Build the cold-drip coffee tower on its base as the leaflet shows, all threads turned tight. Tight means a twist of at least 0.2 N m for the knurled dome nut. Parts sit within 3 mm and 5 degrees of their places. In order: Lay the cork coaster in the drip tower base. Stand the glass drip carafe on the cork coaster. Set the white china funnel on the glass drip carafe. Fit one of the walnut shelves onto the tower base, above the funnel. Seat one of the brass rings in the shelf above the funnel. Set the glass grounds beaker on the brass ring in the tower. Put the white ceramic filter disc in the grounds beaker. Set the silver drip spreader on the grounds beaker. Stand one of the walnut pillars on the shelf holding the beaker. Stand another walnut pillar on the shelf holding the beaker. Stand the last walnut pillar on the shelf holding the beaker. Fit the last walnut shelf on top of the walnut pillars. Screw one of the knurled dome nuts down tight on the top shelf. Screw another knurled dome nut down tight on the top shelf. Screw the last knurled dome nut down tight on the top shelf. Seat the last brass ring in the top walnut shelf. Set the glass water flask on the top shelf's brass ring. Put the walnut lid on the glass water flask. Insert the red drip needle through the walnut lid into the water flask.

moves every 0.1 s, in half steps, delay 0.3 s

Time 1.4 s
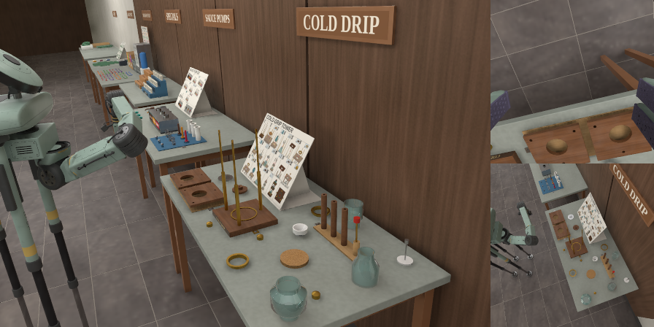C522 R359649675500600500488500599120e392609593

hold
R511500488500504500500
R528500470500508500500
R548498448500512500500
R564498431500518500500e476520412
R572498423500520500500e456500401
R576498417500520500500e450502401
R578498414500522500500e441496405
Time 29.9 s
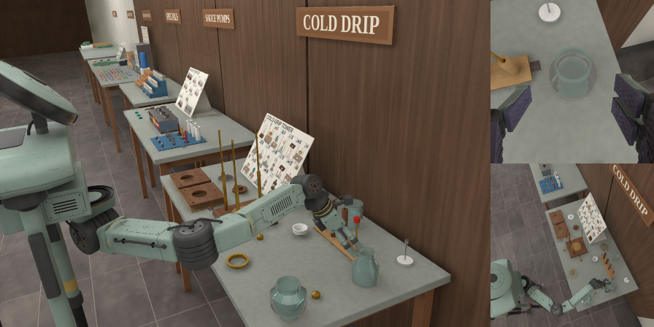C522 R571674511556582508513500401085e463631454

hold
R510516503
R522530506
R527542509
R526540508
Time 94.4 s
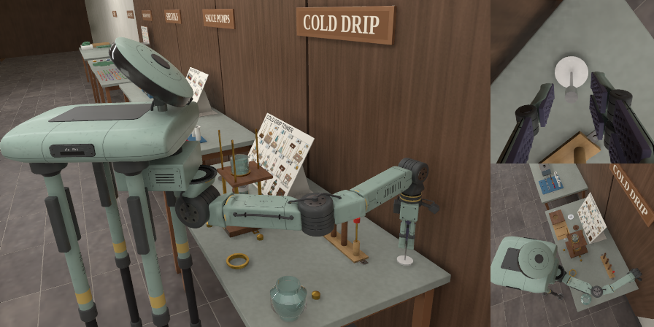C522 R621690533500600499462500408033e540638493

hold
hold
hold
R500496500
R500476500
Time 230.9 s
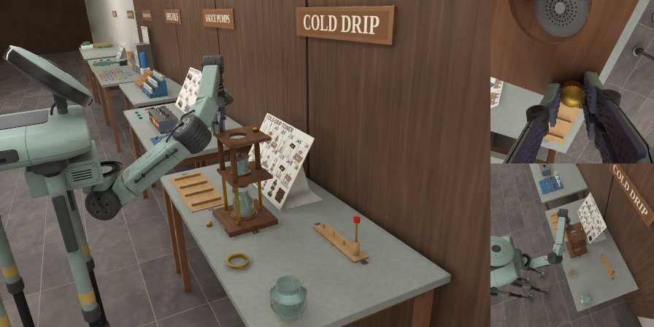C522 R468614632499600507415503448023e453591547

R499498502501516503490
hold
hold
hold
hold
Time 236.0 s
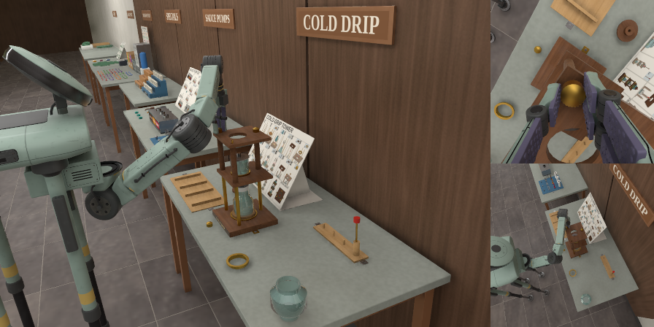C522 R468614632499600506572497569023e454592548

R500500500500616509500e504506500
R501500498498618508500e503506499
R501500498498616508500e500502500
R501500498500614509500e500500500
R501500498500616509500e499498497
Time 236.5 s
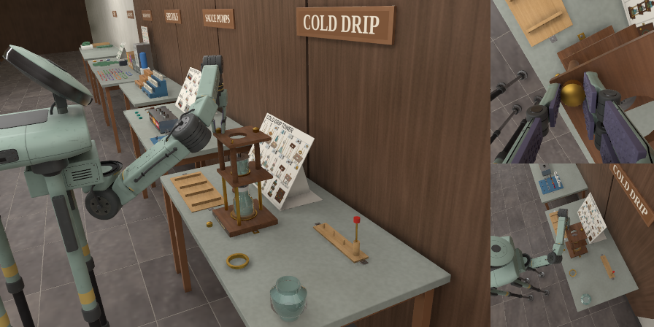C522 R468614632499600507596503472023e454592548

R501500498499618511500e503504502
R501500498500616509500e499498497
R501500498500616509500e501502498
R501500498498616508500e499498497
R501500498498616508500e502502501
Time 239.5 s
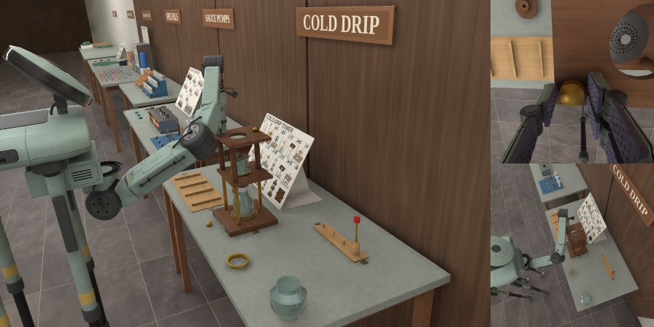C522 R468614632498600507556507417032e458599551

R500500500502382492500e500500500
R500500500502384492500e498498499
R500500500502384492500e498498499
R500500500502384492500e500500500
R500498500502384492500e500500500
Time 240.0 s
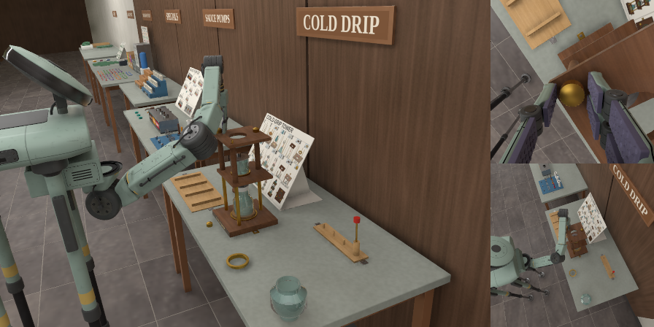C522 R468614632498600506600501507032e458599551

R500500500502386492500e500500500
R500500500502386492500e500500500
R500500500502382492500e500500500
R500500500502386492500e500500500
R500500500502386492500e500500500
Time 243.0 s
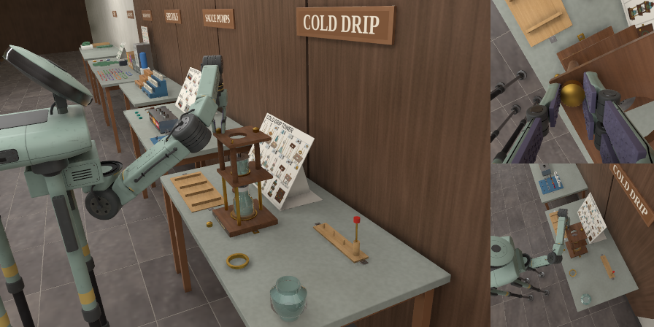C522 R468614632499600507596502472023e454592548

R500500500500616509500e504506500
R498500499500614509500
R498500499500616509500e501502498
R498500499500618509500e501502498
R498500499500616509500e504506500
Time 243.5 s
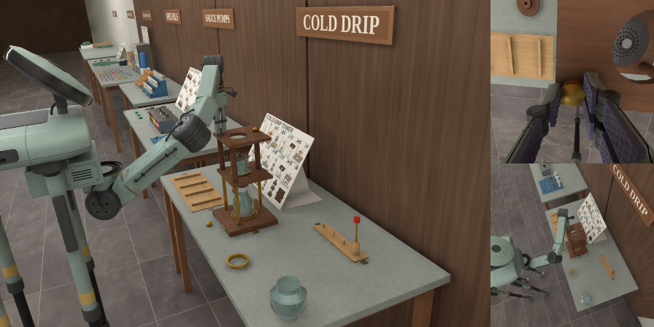C522 R468614632499600506514506401023e453592548

R498500499500614509500e505504503
R499500502497616510500e501502503
R499498502497618510500
R499498502498612508500e489482496
R499498502500580504500
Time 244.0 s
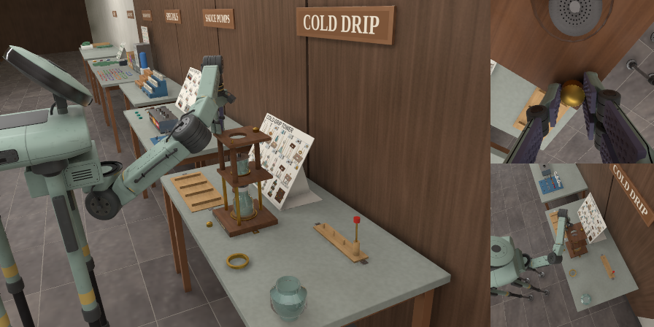C522 R468614632499600507428504431023e454592548

R499498502500542504500e500500500
R499498502501514503500
hold
hold
R499498502502500501510
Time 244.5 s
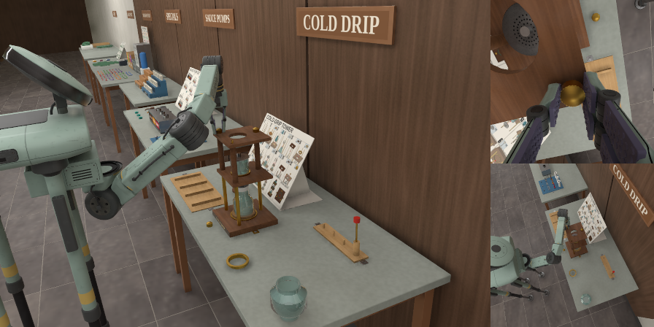C522 R468614632499600506400500493023e452590547

R499498502502494501500
R499498502501456498500
R502500501500414496500
R502500501501390494500
R500502500502386492500
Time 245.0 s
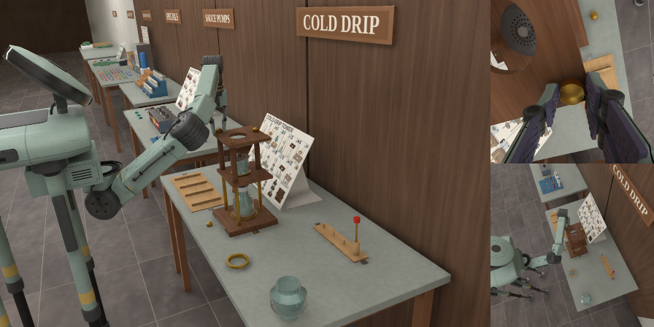C522 R468614632499600507402500482033e453591548

R500500500502388492500e520536513
R500500500502390492500
R500502500502388492500e509518509
R498500499502386492500e502504501
R498498499502388492500e498498499
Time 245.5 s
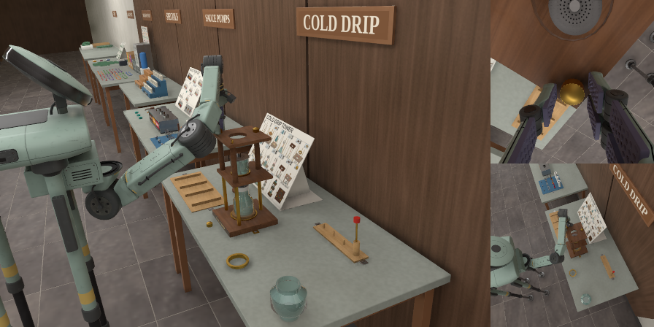C522 R468614632498600507462506408033e458599551

R500500500502388492500e500496500
R502502501502388492500e500498500
R500500500502390492500e499498502
R500500500502388492500e499500502
R500500500502386492500e499498502
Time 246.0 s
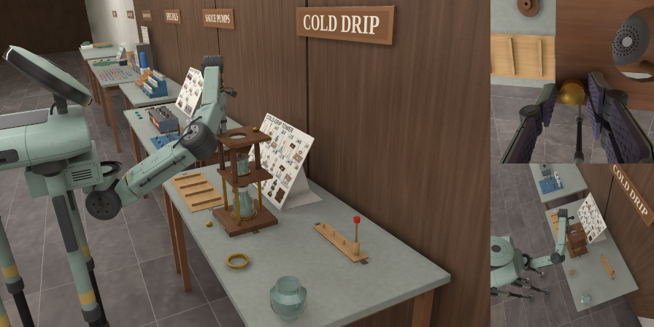C522 R468614632498600507559507419033e458599551

R500500500502386492500e500498500
R500500500502388492500e500498500
R500500500502390492500e500500500
R500500500501392494482e499500502
R500500500500426496500
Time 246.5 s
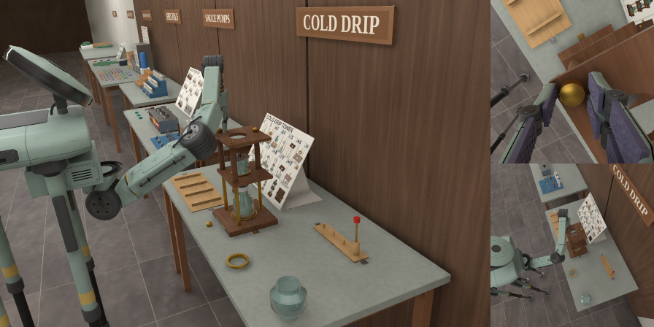C522 R468614632498600507600501507033e458599551

hold
R500500500499530502500
R500500500500580504500
R500500500499608506500
R500500500498612508500
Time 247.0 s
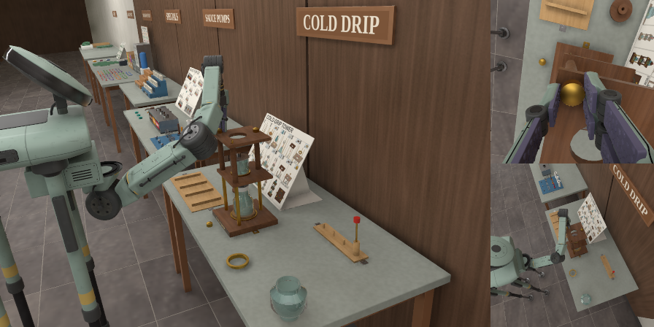C522 R468614632498600506587499550024e458599551

R502500501498614508500
R502500501498612508500e490484494
R502498501498612508500e495492497
R502498501500612509500e501500498
R501498498500614509500e504506497
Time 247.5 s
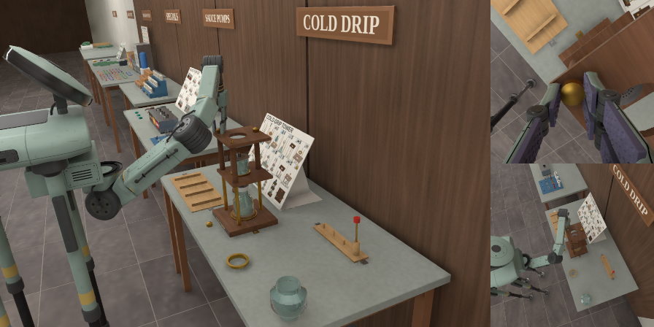C522 R468614632499600506589504455023e454592548

R501498498500614509500e502504497
R501498498498612508500e500502500
R501498498499612506500e498498499
R501500498498612508500e503504499
R501498498498614508500e498496499
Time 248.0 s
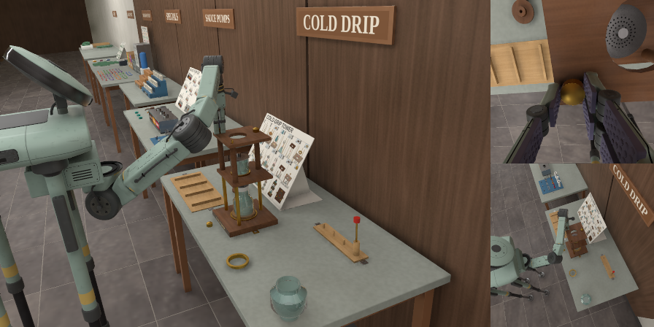C522 R468614632498600507508507401023e454592548

R501500498498614508500e502500501
R501500498498614508500
R501498498498612508500e490484497
R501498498496604507500e491488500
R501498498497574505500
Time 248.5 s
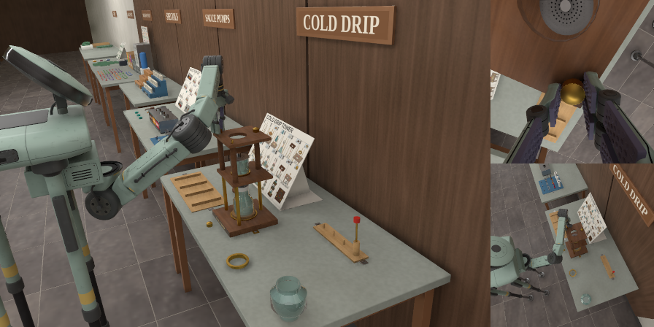C522 R468614632499600507419503441023e453591547

R501498498500542504500e499500502
hold
R500498500499504502500
hold
hold
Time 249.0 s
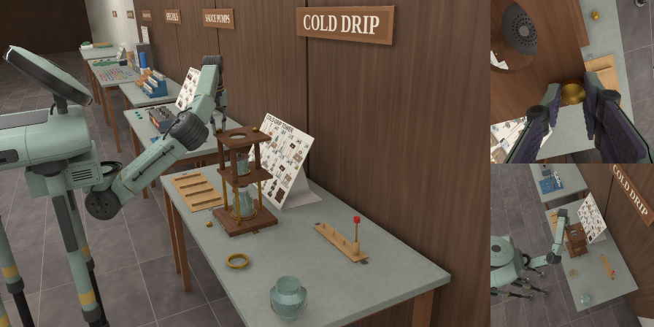C522 R468614632499600507400500493023e452590547

hold
hold
R499498497
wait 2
R499496497500500500510
R499496497500494500500
R500498500501458498500
R501502503500420496500
R499502502501400494500
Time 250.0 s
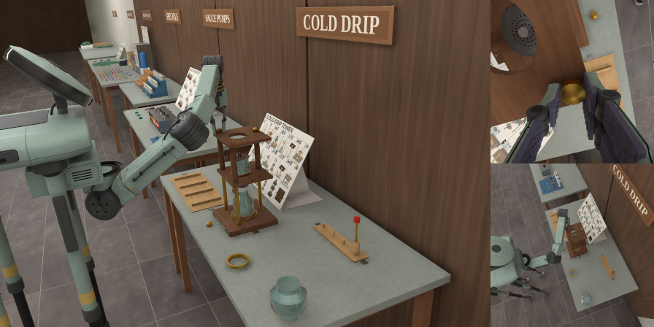C522 R468614632499600507400500493026e452590547

R498500499501396494500
R500500500502394492500e520532513
R500500500502394492500
R500502500501394494500e510520510
R500500500501394494500e503506504
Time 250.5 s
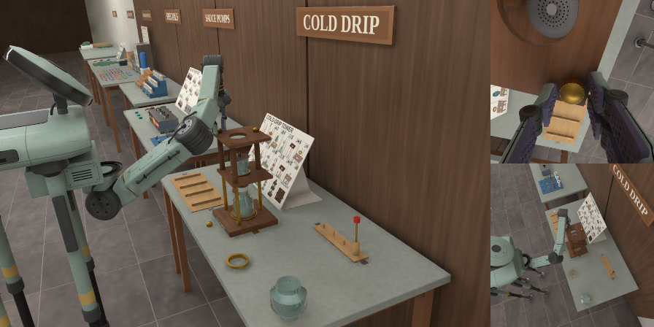C522 R468614632498600507432504427033e456597550

R500500500502394492500e501500503
R500500500502394492500e500500500
R500500500502394492500e500500500
R500500500501394494500e499498502
R499500502501396494500e499498502
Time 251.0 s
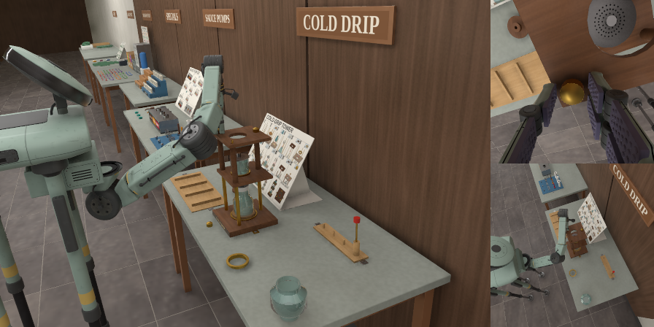C522 R468614632498600507521507403033e458599551

R500500500502394492500e500498500
R500500500502394492500e500500500
R500500500501400494482e500500500
R500500500502428497500
R500500500501470498500
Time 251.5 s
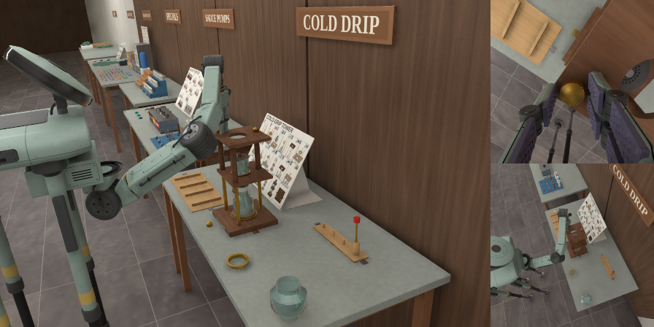C522 R468614632499600506595503470033e458599551

R500500500499526502500
R502500501498574503500
R502500501499600506500
R502500501499604506500
R502500501499606506500
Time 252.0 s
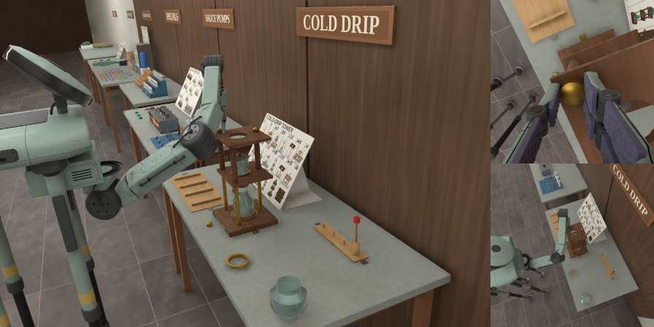C522 R468614632498600506599503487024e457598551

R502498501499604506500e485480490
R503498499499602506500e492490493
R501500498500602509500e499500497
R498500499500602509500e499500497
R498500499498600508500e500500500
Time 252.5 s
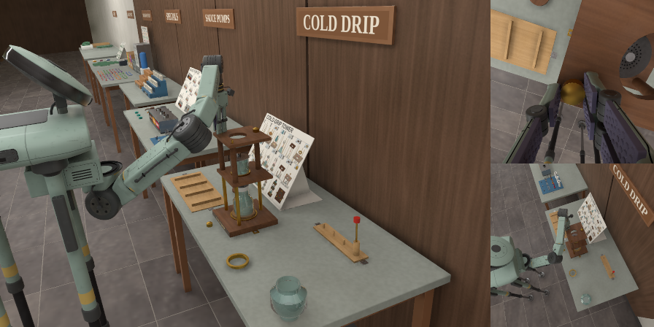C522 R468614632499600506549506413024e453592548

R499500502500570504500e503504499
R501500498499538502500
Re504506500
R501500498500506500500
hold
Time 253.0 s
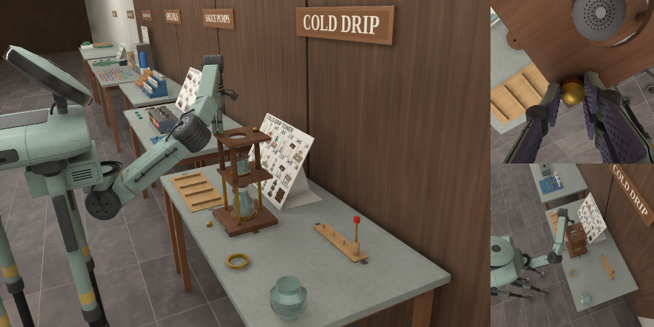C522 R468614632499600507475506403024e454592548

hold
R500500500500540504500
R500500500499582506500e497496498
R500500500499600506500
R499500502499604506500e491488495
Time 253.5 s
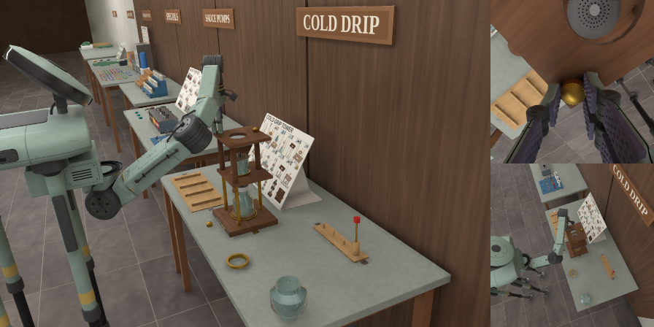C522 R468614632499600507468506405024e454592548

R499500502499604506500e493490496
R500500500499596506500e497496498
R500500500499570506500
R499498502498538503500e499500502
R499498502500516500500
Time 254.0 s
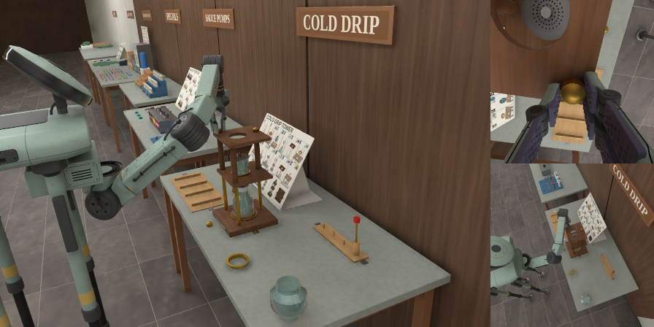C522 R468614632499600507406501466024e452590547

hold
hold
R501500503500500500512
hold
hold
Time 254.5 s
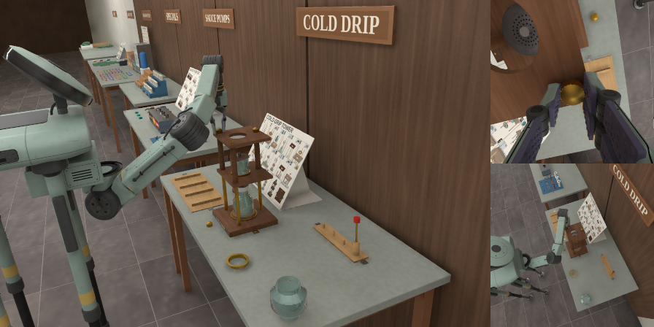C522 R468614632499600506400499490023e452590547

hold
hold
hold
R500496500
R499476497502500501500e500500504
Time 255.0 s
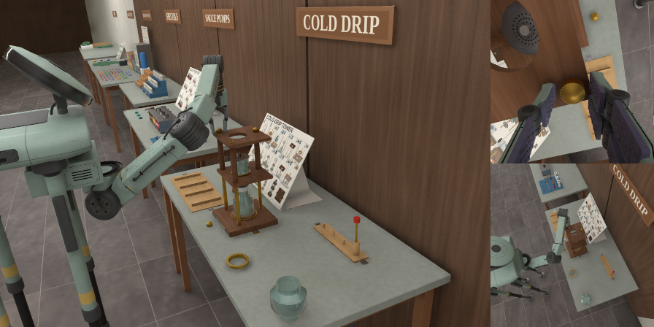C522 R468614632499600506400499490035e452590548

R495456488502498501500e500500504
R480458466509488500500e501504469
R461478442512478500519e504512427
R445508431510470499500
R431536434505464496500
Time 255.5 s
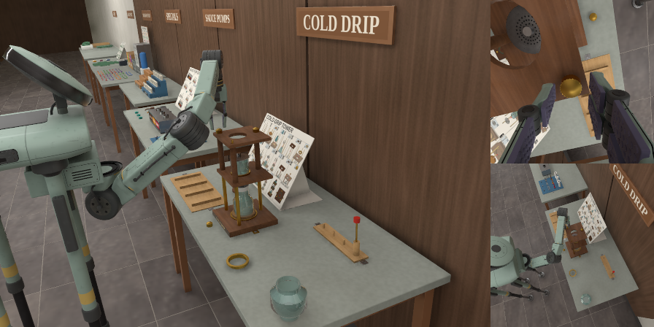C522 R466607629498600509401499487035e452590546

R436568451497464496500
R450590466495464497500
R467606477493464496500e526562473
R480612487493466496500e518548476
R489616491493466496500e508532477
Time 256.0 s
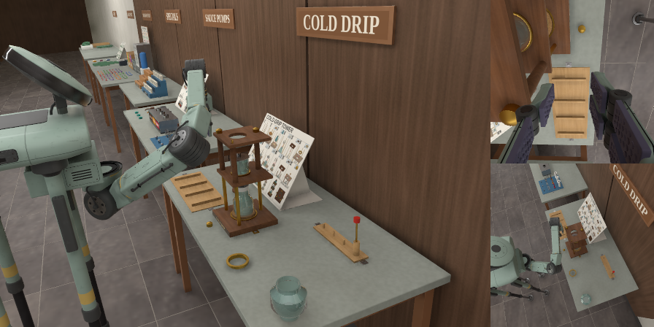C522 R452619615499599512409504458045e455599527

R492614493493468496500
R494612494493468496500
R497612496494468494500
R497612496494468494500e520554502
R497612496494468494500e520560504
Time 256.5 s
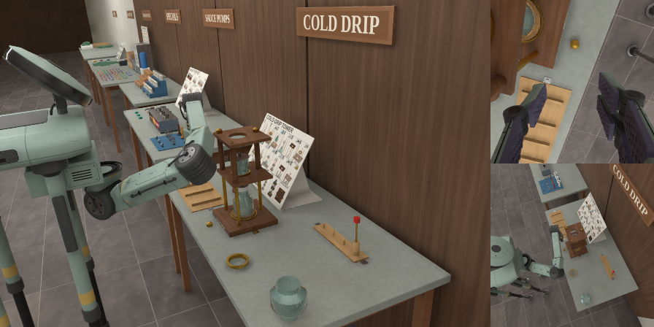C522 R448649612501600505426504433054e459610522

R499614497494468494500
R501612498494470494500
R505604498493472496500
R507590499495476497500
R507572499497482498500
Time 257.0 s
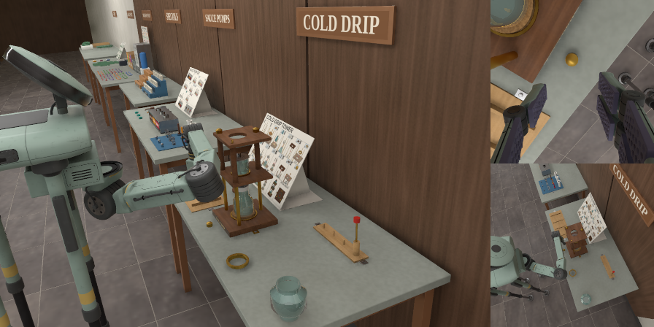C522 R448679611505600500449503414055e464624523

R506552501498488499500
R503526502
hold
hold
hold
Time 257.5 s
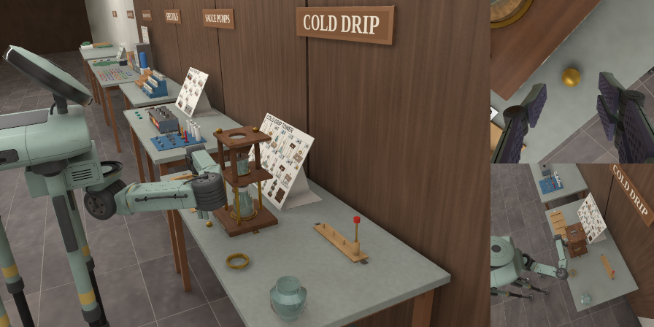C522 R450695612506600498462500408055e465632525

R501514498
R503530499
R503540499
R502540501
R500536500e502522505
R501528498e501520498
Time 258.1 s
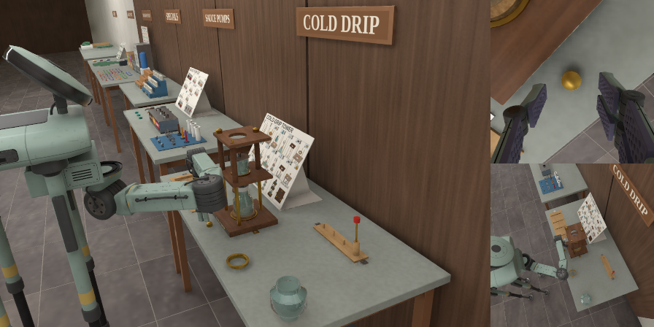C522 R450699612506600498462500408054e465634525

R503516499e500510500
Re501504503
R500500500
R500500500500500500461
R500500500
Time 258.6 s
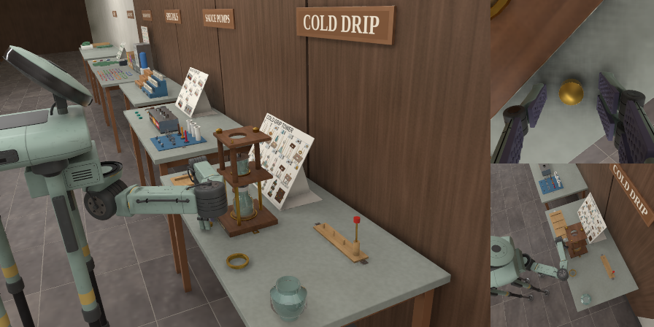C522 R451706612506600498461500408055e466638525

hold
hold
hold
hold
hold
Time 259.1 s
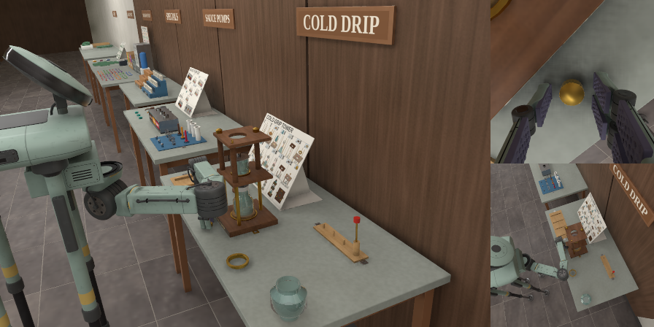C522 R451706612506600498461500408035e466638525

hold
R500496500
R500478500
R500458500500500500490
R500452500
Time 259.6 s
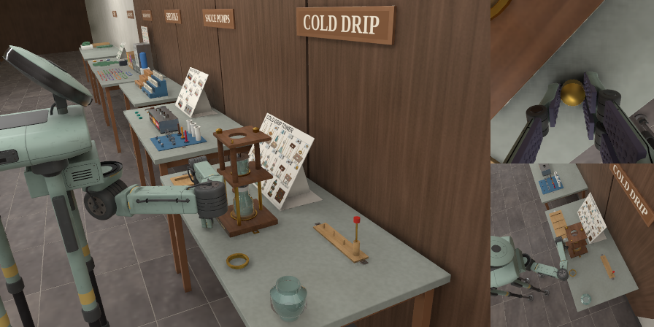C522 R451706612506600498462500408023e466638525

R500458500
R500476500
hold
R500500500
hold
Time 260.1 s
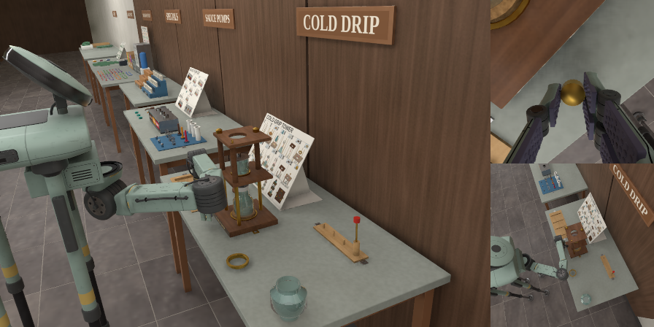C522 R451697612506600498461500408023e465632524

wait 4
R500502500
hold
hold
hold
R499478486500494500500
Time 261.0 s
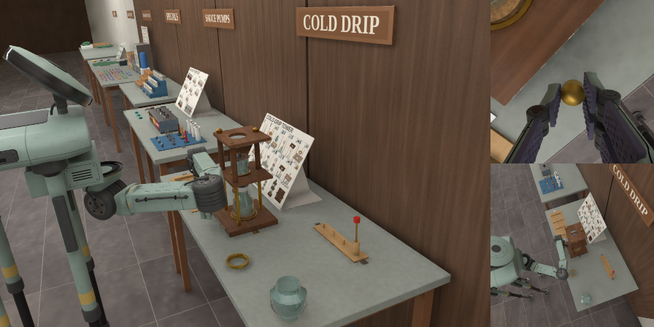C522 R451697612506600498461500408023e465633525

R497456469501486498500
R496434450501478498500
R498422437500474500500e471478429
R506414432501470503500e465484423
R511412431501466503500e461488426
R515410431499464502500e453468428
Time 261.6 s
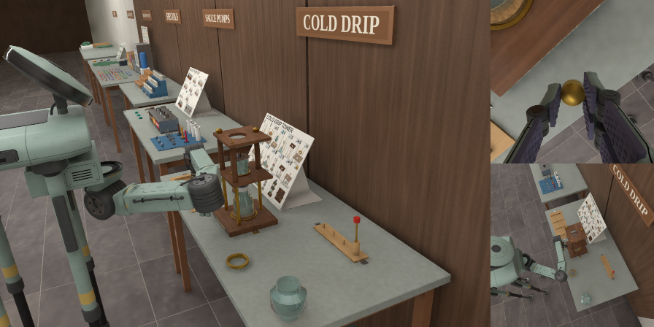C522 R450687604508600499473501404023e461628514

R520406431499462502500e444448432
R525402438501462503500e439436441
R529402448501462503500e449448456
R535398458501460503500e455446473
R537398470501460503500e474458493
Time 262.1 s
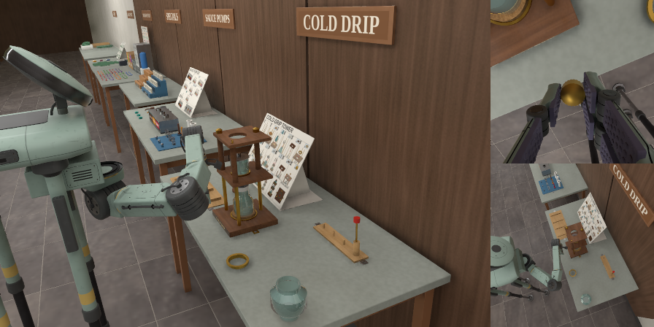C522 R453663586506600502503502400023e448618495

R539394487502464501500
R537394502503468499500
R537394520503472499500
R535398536504476497500
R541402550503478495500
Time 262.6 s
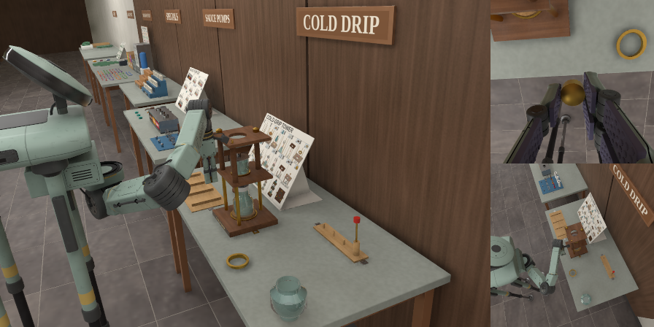C522 R462636578503600506537504407023e443608494

R543418558501482494500
R553440566497484496500
R555470565495486497500
R548492554495490497500
R533506535497494498500
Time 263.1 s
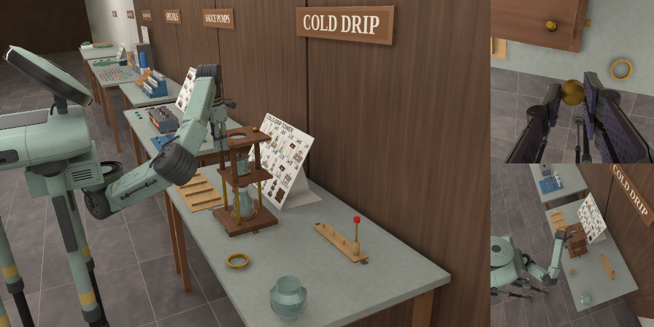C522 R473611589503600508555505417023e448597513

R518508517
R508506507
hold
hold
R500504500498500499500
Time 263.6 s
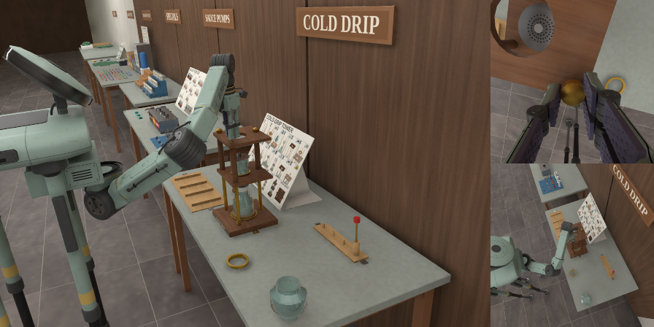C522 R482610599503600505561502421023e452595524

R500508500497500496500
R499510502
R500508500
R500508500
R500508500
